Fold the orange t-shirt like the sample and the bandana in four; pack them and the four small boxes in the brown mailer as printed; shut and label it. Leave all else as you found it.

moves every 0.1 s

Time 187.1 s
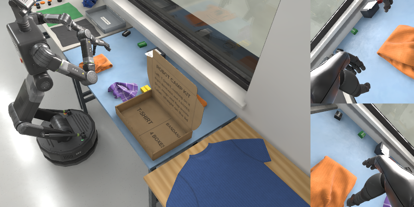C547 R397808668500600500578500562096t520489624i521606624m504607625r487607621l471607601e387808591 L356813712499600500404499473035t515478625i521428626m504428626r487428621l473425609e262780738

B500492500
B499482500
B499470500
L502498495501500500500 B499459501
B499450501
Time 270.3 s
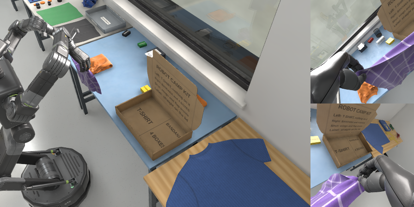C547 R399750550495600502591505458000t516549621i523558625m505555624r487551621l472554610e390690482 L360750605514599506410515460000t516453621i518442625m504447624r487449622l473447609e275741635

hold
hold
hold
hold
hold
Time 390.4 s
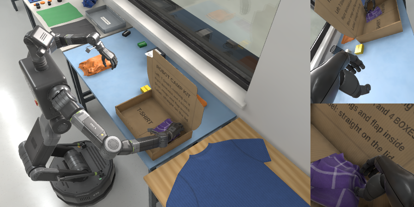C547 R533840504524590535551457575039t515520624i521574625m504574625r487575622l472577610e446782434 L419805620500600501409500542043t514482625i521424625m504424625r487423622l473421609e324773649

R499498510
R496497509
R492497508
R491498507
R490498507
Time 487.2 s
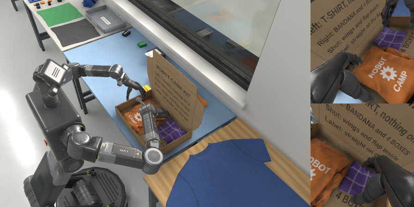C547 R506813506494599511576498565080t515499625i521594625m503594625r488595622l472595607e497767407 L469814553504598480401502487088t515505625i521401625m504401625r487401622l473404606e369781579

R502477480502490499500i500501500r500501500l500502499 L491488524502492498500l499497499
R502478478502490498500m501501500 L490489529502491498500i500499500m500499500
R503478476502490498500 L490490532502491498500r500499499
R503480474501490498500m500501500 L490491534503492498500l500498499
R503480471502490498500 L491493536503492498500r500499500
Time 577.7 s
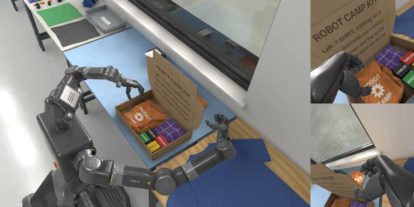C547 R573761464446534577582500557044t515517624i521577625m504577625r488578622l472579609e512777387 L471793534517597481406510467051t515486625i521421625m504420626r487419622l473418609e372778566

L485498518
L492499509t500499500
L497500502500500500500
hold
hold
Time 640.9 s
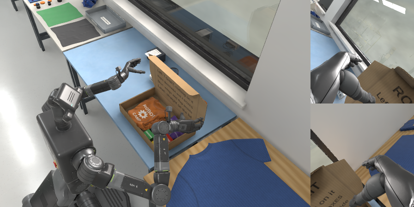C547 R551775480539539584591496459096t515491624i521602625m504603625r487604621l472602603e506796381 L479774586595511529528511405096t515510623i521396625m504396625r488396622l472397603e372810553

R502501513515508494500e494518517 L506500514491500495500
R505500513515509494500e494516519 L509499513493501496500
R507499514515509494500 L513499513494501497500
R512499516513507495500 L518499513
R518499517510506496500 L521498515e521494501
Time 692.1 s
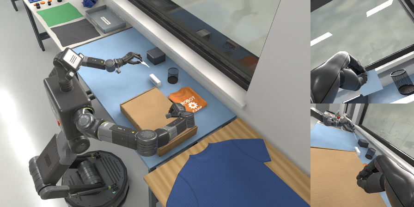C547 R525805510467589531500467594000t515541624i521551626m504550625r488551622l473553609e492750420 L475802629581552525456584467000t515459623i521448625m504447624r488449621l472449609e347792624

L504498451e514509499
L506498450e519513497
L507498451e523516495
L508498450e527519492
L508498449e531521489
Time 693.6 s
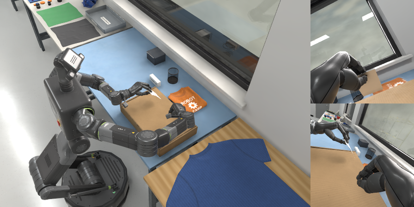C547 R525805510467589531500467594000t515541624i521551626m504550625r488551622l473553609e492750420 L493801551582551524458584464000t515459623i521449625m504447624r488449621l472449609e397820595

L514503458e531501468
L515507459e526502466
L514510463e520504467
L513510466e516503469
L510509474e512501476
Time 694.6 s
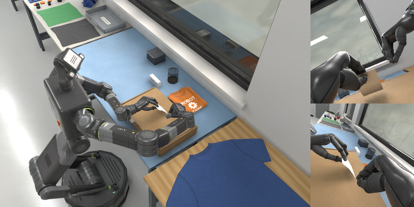C547 R525805510467589531500467594000t515541624i521551626m504550625r488551622l473553609e492750420 L503808527582551524458584464000t515459623i521449625m504447624r488449621l472449609e413820574

L499498500
hold
L499500500
L498503500
L497506500
L496507499
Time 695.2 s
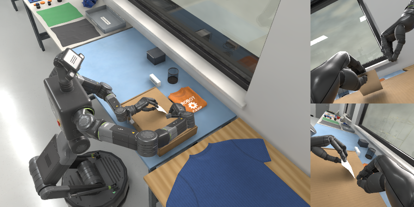C547 R525805510467589531500467594000t515541624i521551626m504550625r488551622l473553609e492750420 L503809527582551524458584464000t515459623i521449625m504447624r488449621l472449609e413820574

R496500503 L494508497
R493504507e502506500 L492509495
R489508513e502508501 L491510495
R485512518e503508505 L491512494
R481515524 L491514495
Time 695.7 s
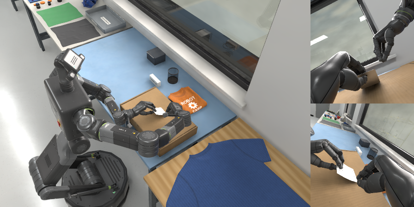C547 R520810517467589531500467594000t515541624i521551626m504550625r488551622l473553609e493753421 L499816524582551524458584464000t515459623i521449625m504447624r488449621l472449609e410824573

R478517527 L492514495e495502496
R478517527 L493515497
R480516525 L495513498
R483515521499501499500 L496512498
R487509515 L497509499
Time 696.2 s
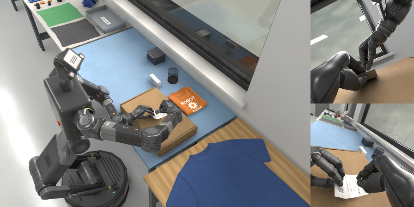C547 R511819529468590530500468595000t515541624i521551626m504550625r488551622l473553609e496755428 L497823523582551524458584464000t515459623i521449625m504447624r488449621l472449609e407826571

R491505509500500500500 L498506499
R495502504 Lt500490497i499510496m501505497l500501500
hold
hold
hold
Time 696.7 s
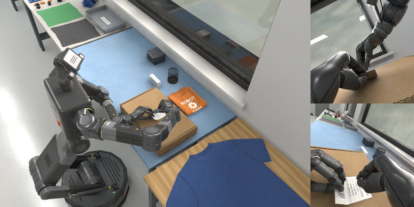C547 R509820531467589531500468595000t515541624i521551626m504550625r488551622l473553609e497756430 L497824522582551524458584464000t514459624i521449625m505448624r488449621l472450609e407826571

R501505501
R502511502
R500512502
R499509501
R499506500
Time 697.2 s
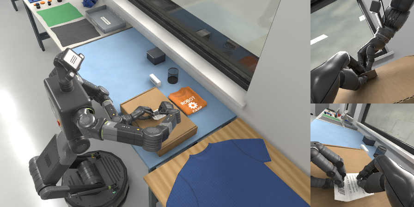C547 R510825532467589531500467595000t515541624i521551626m504550625r488551622l473553609e498758431 L497824522582551524458584464000t514459624i521449625m505448624r488449621l472450609e407826571

R499504499
R499504499
hold
hold
L500498501t501495498i500505498m500503499
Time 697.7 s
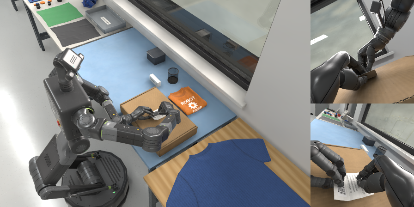C547 R510825532468589531500467594000t515541624i521551626m504550625r488551621l473553609e498759431 L497824522582551524458584464000t514459624i521449625m505448624r488449621l472450609e407826571

L500497502t499500500i500501500m500501500
L500496502t500501500i500499500m500499500r500499500l500499500
L501496502
L500497501t500501500i500499500m500499500r500498500l500498500
L498497500t500499500i500501500r500499500l500499500
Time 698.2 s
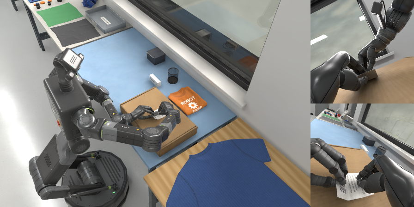C547 R510825532468589531500467594000t515541624i521551626m504550625r488551621l473553609e498759431 L497823523582551524458584464000t515461624i521447625m505447624r488448621l472449609e407826571

L494497497t500506500i500494500m500494500r500493500l500495500
L490498494t500510500i500489500m500491500r500491500l500489500
L486498491t500511500i500490500m500492501r500491501l500488500
L484497489t501505500r500494501e499502495
L486496490t501500500l500495500e501501495
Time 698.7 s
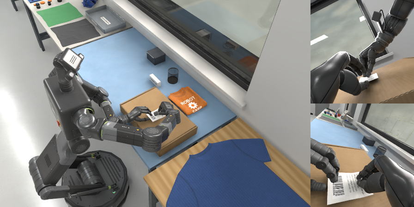C547 R510825532468590531500467594000t515541624i521551626m504550625r488551621l473553609e498759431 L491822519583551524458584464019t515472624i521437625m505438625r488437621l472436609e406827570

L488495492
L492497496t500498500m499499500
L497498499
hold
Ll501500500
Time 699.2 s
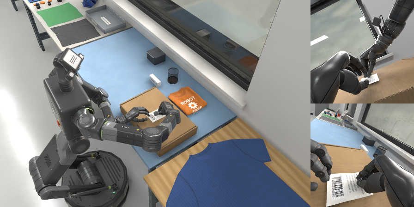C547 R510825532468590531500467594000t515541624i521551626m504550625r488551621l473553609e498759431 L489821517582551524458584464018t515470624i521437625m504437625r488436622l472434609e406828568

hold
hold
L500500502
hold
hold
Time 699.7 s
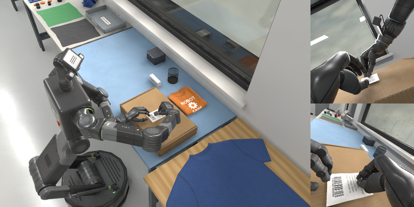C547 R510825532468590531500467594000t515541624i521551626m504550625r488551621l473553609e498759431 L489821517582551524458584464018t515470624i521437625m504437625r488436622l473434609e406828568

hold
R498498499 L496496505t500501500i500499500m500499500r500499500l500499500
R497493497 L492491510t500503500i500497500m500497500r500497500l500497500
R493489495 L487486515i500497500l500496500
R488489493 L483483519t500503500i500497500
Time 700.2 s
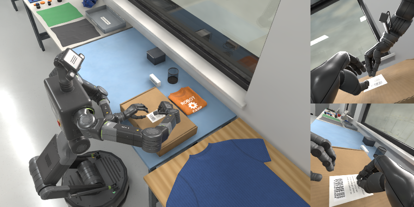C547 R508822530468589531500468595000t515541624i521551626m504550625r488551622l473553609e497757429 L485817522582551524458584465023t515472624i521434625m504434625r488434622l473431609e404828572

R484495490 L481481523t500504500i500496500m500496500r500496500l500496500e493495524
R484501490 L481481527500500500500t500503500i500497500m500497500r500497500l500498500e492493527
R489506493 L485483530500501501500t500505500i500495500m500495500r500495500l500496500e489492529
R494509497 L489484533499501501500t500503500i500498500m500498500r500498500l500498500e487491531
R497509499 L493484536499501501500t500505500i500495500m500495500r500495500l500495500e486488532
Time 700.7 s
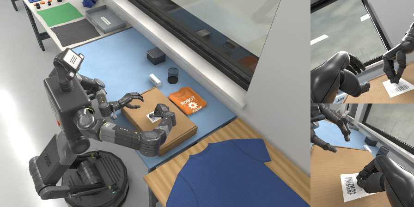C547 R503825526468589531500468595000t515541624i521551626m504550625r488551622l473553609e495757424 L478808537582553522457583464033t515478624i521429625m504429625r488429622l473427609e398824587

R499507500 L496485539499501501500t500502500i500498500m500498500r500498500l500497500e484486534
L499486540499501501500t500505500i500495500m500495500r500495500l500495500e482484534
L500487540499501501500t500502500i500498500m501498500r500498500l500498500e481482534
R499498499 L500488540499502501500t500506500i500495500m501495500r500495500l500495500e479479532
R498493498 L498489540499502501500t500502500i500498500m500498500r500498500l500498500e476479531
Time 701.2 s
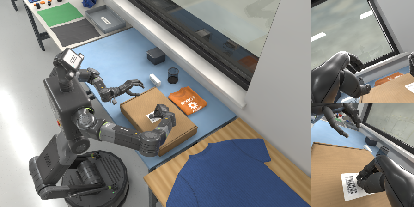C547 R503825526468590531500468595000t515541624i521551626m504550625r488551622l473553609e495758424 L477802558581555519453581464045t515483624i521423625m504423625r488422622l473420609e388815606

R493490496 L496489539499501501500t500506500i500495500m500494500r500494500l500495500e474479528
R488490493 L494489538499501501500t500502500i500498500m500498500r500498500l500498500e472478526
R484494490 L493488538499501501500t500506500i500494500m500494500r500494500l500495500e470476524
R483500489 L493490538t501502500i500498500m500498500r500498500l500498500e468476522
R487506492 L494490539500501501500t501506500i500494500m500494500r500494500l500495500
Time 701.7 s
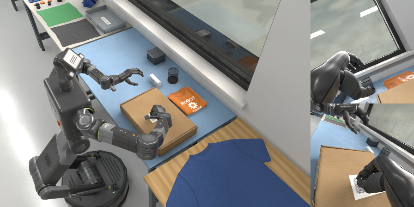C547 R496823521468590531500468595000t515541624i521551626m504550625r488551622l473553609e492755419 L475797579580557517451579464056t515489624i521417625m504417625r488417622l472415609e373803619

R493509496 L494491538t500502500i500498500m500498500r500498500l500498500
R497509498 L494492535499501501500t500505500i500495500m500495500r500495500l501498500
R499506500 L495493531t500502500i500498500m500498500r500498500l500498500
R499504500 L496495525t500504500i500496500m500496500r500496500l500497500
R499504499 L497497518m500498500r500498500l500497499
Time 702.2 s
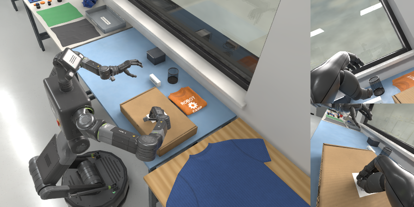C547 R495825521468590531500467594000t515541624i521551626m504550625r488551621l473553609e492757418 L472793595580558515450578464067t515494624i521412626m504412625r488411622l472410609e358792625

L498498509
L499499503500500500500e498494502
Le500496502
hold
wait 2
L501499499
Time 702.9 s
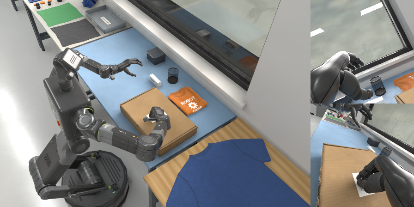C547 R495825521468590531500467594000t515541624i521551626m504550625r488551621l473553609e492757418 L472793597580558515450579464069t515495624i521411626m504411625r488410622l473411609e356790626

hold
hold
L500500500
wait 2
R500499499
R500494499
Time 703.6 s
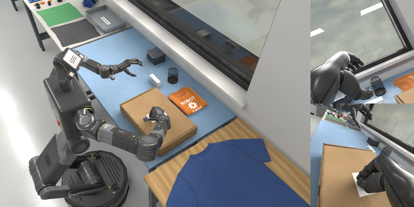C547 R495825521468590531500468595000t515541624i521551626m504550625r488551622l473553609e492757418 L472793597580558515450578464069t515495624i521411626m504411625r488410622l473411609e356790626

R500486498t500501499i499499499m500501499r499501500l500501500
R501479497t500499500i500501499m500503500r500502500l500502500
R502479496t500494500i500508500m500508500r500508500l500508500
R502480496501501500500t500497501i500504500m500505501r500504500l500504500e496496491
R503482495t500493500i500508500m500508500r500508500l500506500e495501489
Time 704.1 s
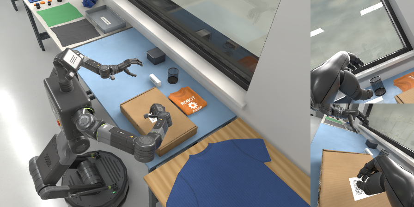C547 R496815519468589532501467594004t515537624i521556625m504556625r488557622l473559609e490753414 L472793597580558515450578464069t515495624i521411626m504411625r488410622l473411609e356790626

R505482493501501500500t500497500i500503500m500503500r500503500l500503500e494503488
R506483491502501500500t501493500i500508500m500508500r500507500l500507500
R507483490502501500500t501498500i500502500m500502500r500502500l500503500
R508484489501501500500t500493500i500507500m500507500r500506500l500507500
R509485488501501500500t500497500i500502500m500502500r500502500l500502500
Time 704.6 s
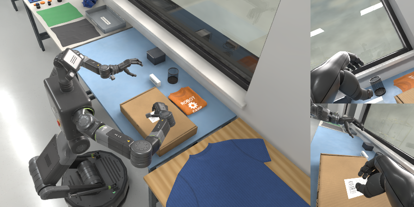C547 R501807514469588534503465593020t515529624i521565625m504565625r488565622l473567610e486754408 L472793597580558515450579464069t515495624i521411626m504411625r488410622l473411609e356791626

R511485487502501501500t500493500i500507500m500507500r500507500l500507500
R512485485502501501500t500498500i500502500m500502500r500502500l500502500
R512487484501501500500t500493500i500507500m500507500r500507500l500507500
R513487483501501500500t500497500i500502500m500502500r500502500l500502500
R514487482501501500500t500493500i500507500m500507500r500507500l499507500
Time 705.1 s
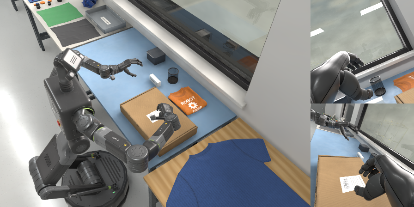C547 R508800505469587538505462592033t515523624i521571625m504571625r488572622l473574610e482755403 L472793597580558515450578464069t515495624i521411626m504411625r488410622l473411609e356791626

R516488480501501500500t500498500i500502500m500502500r500502500l499502500
R517489479501501500500t500493500i500507500m500507500r500507500l500507500
R518490478502501500500t500498500i500502500m500502500r500502500l500502500
R519491477502501500500t500493500i500506500m500507500r500507500l500506499
R519493476501501500500t500498500i500501500m500501500r500502500l500501499
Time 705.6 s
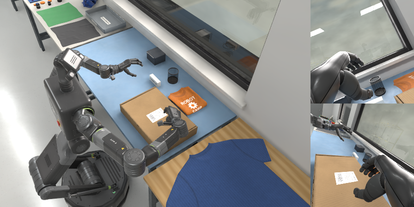C547 R518795494470586541507459591048t515515624i521579625m504579625r487579622l472581609e479757399 L472793597580558515450578464069t515495624i521411626m504411625r488410622l473411609e356791626

R520494475501501500500t500493500i500506500m500506500r500507500l500506500
R522494474501501500500t500498500i500502500m500501500r500501500l500502500
R521496474501501500500t500493500i500507500m500507500r500506500l500506500
R519497477501501500500t500498500i500502500m500502500r500501500l500501500e501498502
R514498482t500493500i500506500m500507500r500506500l501503500e502496503
